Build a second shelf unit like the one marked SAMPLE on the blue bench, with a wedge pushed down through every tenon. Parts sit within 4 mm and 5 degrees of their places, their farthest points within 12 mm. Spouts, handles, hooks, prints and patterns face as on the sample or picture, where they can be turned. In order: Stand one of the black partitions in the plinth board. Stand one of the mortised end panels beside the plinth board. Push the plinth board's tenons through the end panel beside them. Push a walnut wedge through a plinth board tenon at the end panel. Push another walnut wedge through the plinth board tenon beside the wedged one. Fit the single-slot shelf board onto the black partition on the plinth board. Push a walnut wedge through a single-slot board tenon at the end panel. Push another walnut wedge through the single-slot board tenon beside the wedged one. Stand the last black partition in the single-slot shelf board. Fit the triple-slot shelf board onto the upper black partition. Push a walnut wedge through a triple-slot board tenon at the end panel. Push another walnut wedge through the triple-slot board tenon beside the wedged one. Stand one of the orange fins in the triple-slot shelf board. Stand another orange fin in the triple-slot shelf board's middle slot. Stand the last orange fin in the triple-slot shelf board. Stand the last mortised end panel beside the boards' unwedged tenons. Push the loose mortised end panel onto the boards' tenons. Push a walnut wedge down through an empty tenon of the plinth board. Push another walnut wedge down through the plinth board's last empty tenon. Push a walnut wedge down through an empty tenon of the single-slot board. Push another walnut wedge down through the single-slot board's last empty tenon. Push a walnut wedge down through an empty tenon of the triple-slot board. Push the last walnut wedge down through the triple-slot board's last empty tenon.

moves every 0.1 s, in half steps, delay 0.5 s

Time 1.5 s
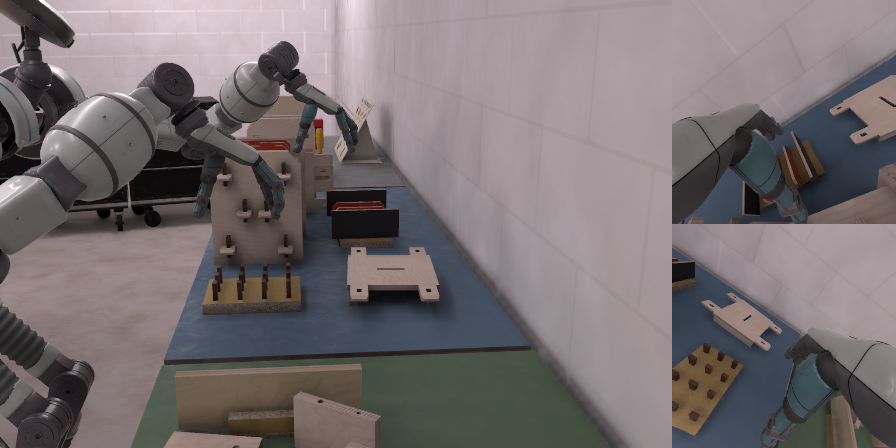C515 R454576566499600500600501508119t521486652i530630654m506630655e368571479 L491569706500600500400500492119t522514652i530370654m506370654e393570773

hold
R500494500 L500494500
R500484500e496476496 L500482500e505502488
R500468500e494456494 L500466500e505496482
R500454500500500498500e492442494 L498454500500500498500e505484478
R498446500e496444498 L498444500e505474480
R498440500e498444500 L498440500e505466480
R500446500e496446500 L500444500e503460484
R502452500e494448500 L500452500e497460488
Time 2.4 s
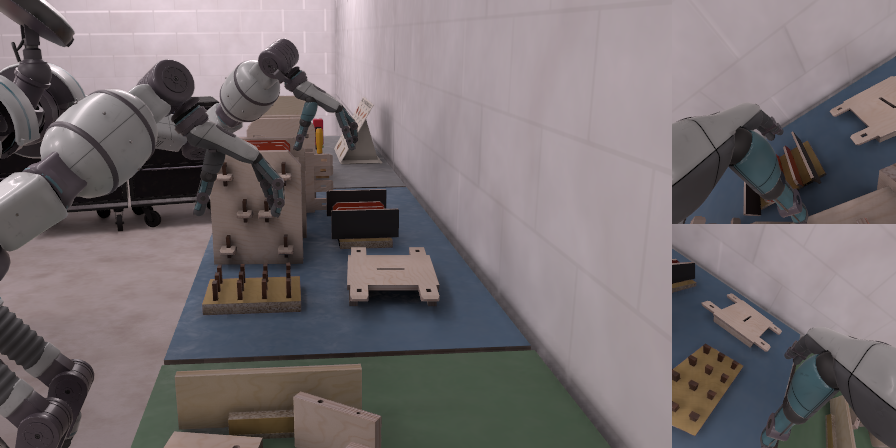C515 R454574566500600500600501508119t521486652i530630654m506630655e368569479 L492566706500600499400500492119t522514652i530370654m506370654e393571773

R500452500500500498500e492446500 L500450500e497458488
R500452500e490446499 L500452498500500498500e495458488
R498450500e492446500 L500450498e493458488
R498452500e492446502 L500452500e493456488
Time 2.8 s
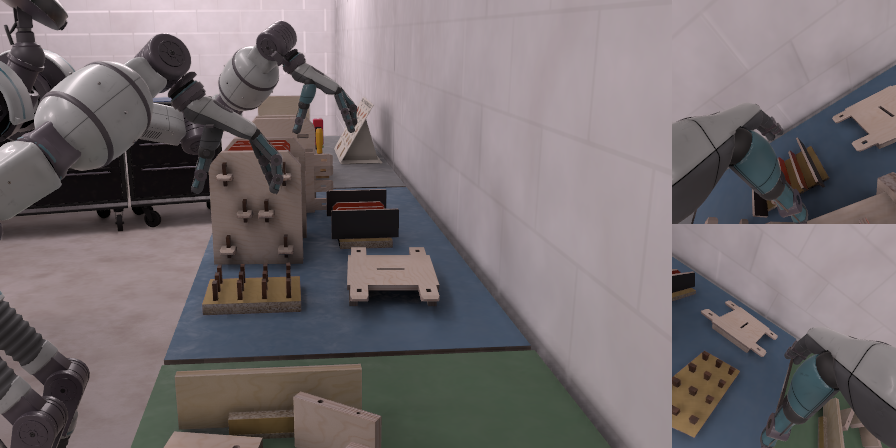C515 R454562566500600500600500509119t521486652i530630654m506630655e367558478 L491554706501600499400501492119t522514652i530370654m506370654e394566769

R500454500e490446501 L500452502e491454488
R500456500e488446501 L498458500e489456487
R500456500e488446501 L498456500e487456485
R498460500e488448503 L500460500e487458483
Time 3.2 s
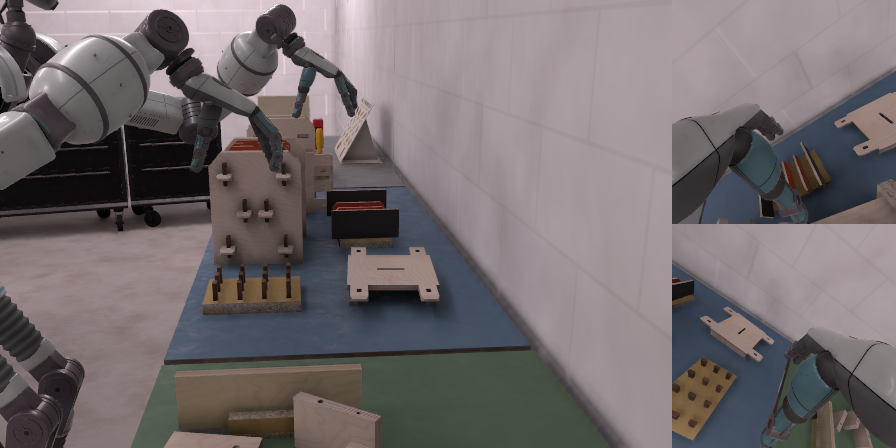C515 R454553566501600500600499508119t521486652i530630654m506630655e366547478 L491544706501600499400501492119t522514652i530370654m506370654e394557766

R500464500e488450503 L502466500e485462479
R502476500500500502500e484454505 L502480500500500502500e481468479
R502492500e486464503 L502498500e481482479
R502508500500500502500e492484502 L502512500500500502500e489500483
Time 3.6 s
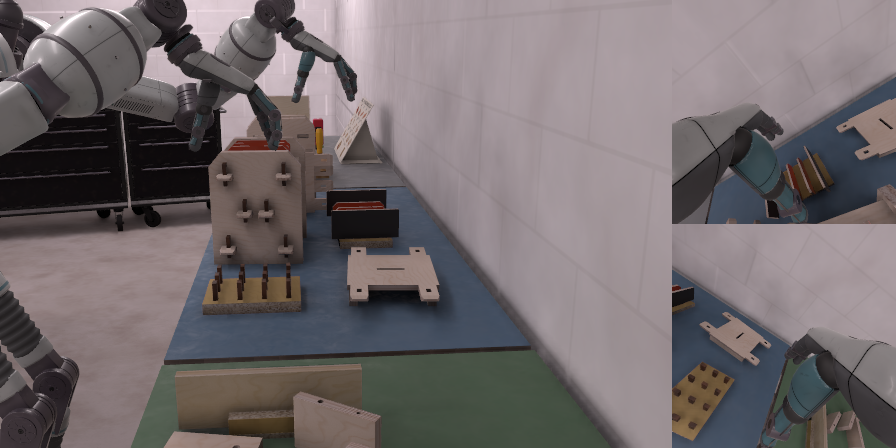C515 R454543566501600500600499509119t521486652i530630654m506630655e364536479 L491534706501600499400501492119t522514652i530370654m506370654e392548763

L502516500
hold
hold
hold
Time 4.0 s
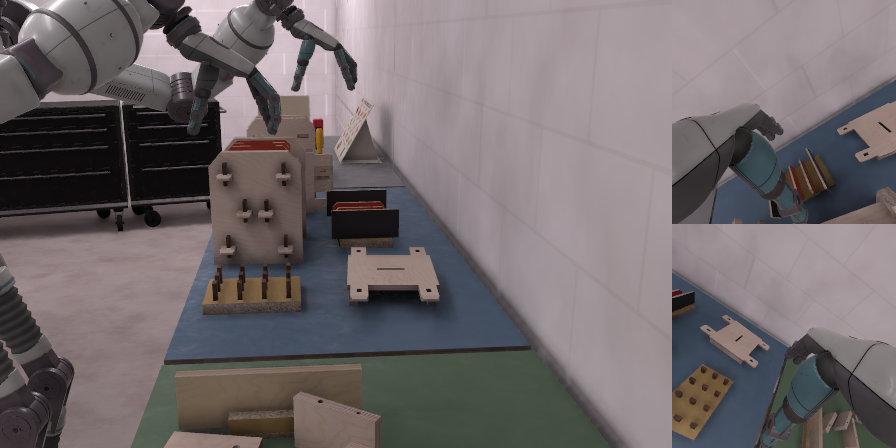C515 R454536566500600500600500509119t521486652i530630654m506630655e362526479 L491528706501600499400500492119t522514652i530370654m506370654e389540760

R498496500500500500500
hold
R500500504502500502500
R498504508504500502500
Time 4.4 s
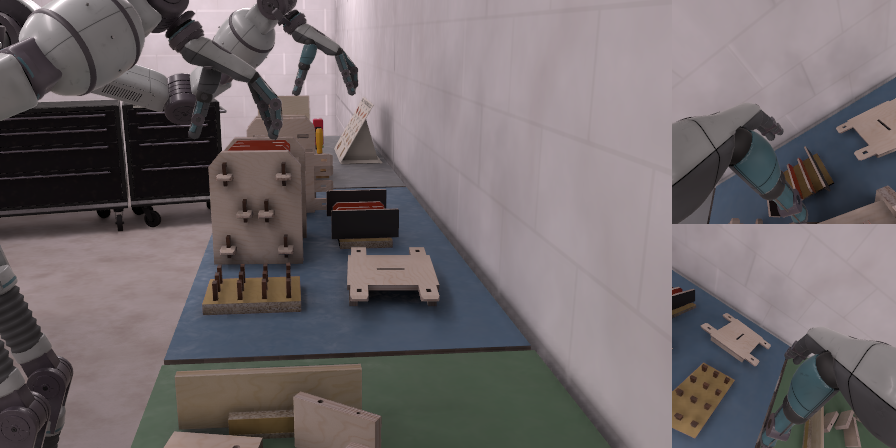C515 R454538566500600500600500509119t521486652i530630654m506630655e361524480 L492530706500600499400500492119t522514652i530370654m506370654e387540758

R495504512508500504500e498496498
R493504516510500507500e500494498
R493506520514500509500e500494498
R491510526515500511500e500496500
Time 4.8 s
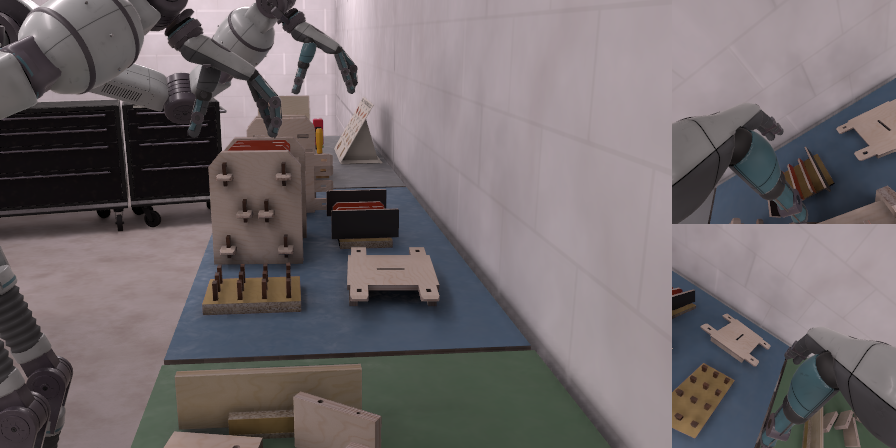C515 R454538566499600500600501509119t521486652i530630654m506630655e361524480 L491530706500600499400500492119t522514652i530370654m506370654e387540758

R488508529519500513500e498494498
R486508535521500513500e498492498 L500498500
R484512537525502517500e500494498
R482506541527504519500e500494498
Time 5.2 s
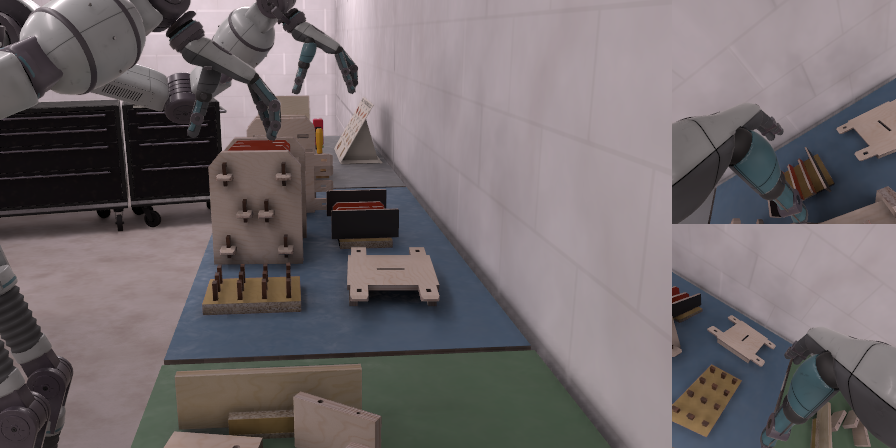C515 R453539569496600505600504509119t521486652i530630654m506630655e361523480 L491530706500600499400500492119t522514652i530370654m506370654e387540758

R480502543531504522500e498492498
R480500545533506524500e498492498
R480498545535508528500e498490496
R480492547539510530500e498490496
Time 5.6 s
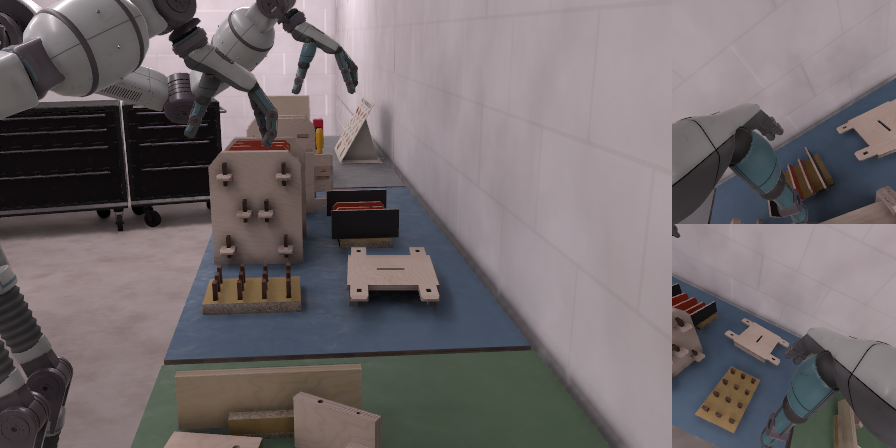C515 R450541576487597519599512510119t521486652i530630654m506630655e361522480 L491531706500600499400500492119t522514652i530370654m506370654e387540758

R481486549540512532500e496490496
R484480547542514534500e496490498
R486474545542516538500e498488498
R490470542544518542500e496490496
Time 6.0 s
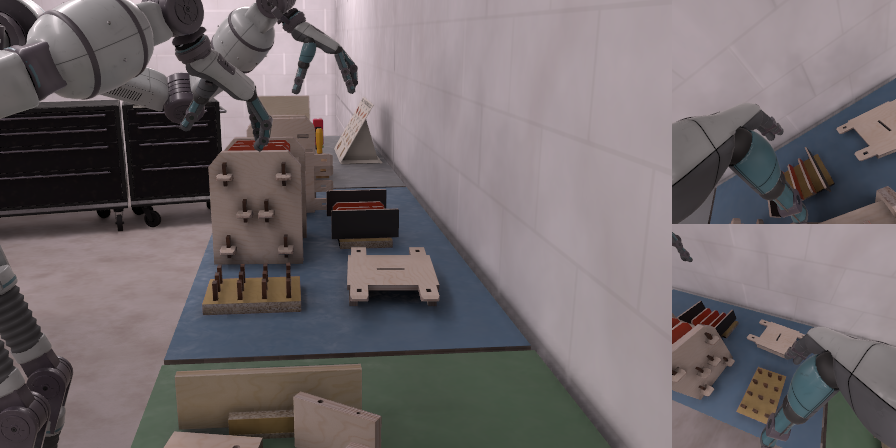C515 R445541586473588539596525510119t521486652i530630654m506630655e361521479 L491530706500600499400500492119t522514652i530370654m506370654e387540758

R498464536544522544500e496490496
R506456530546524546500e494488496
R515452525546526548500e496486496
R523450519547528552500e496490496
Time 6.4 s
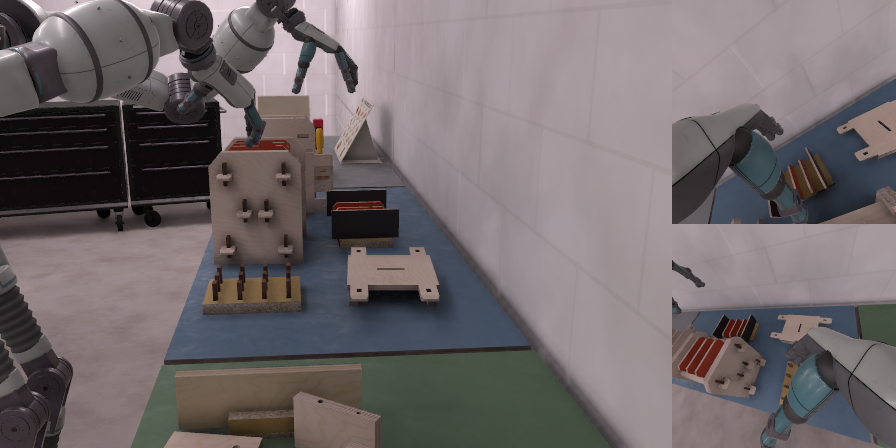C515 R441537597460566564589544511119t521486652i530630654m506630655e361519479 L491530706500600499400500492119t522514652i530370654m506370654e387540758

R536448510547530554500e496490496
R546448500547532556500e494490496
R557450489545534560500e494488496
R567456479545536562500e494488496
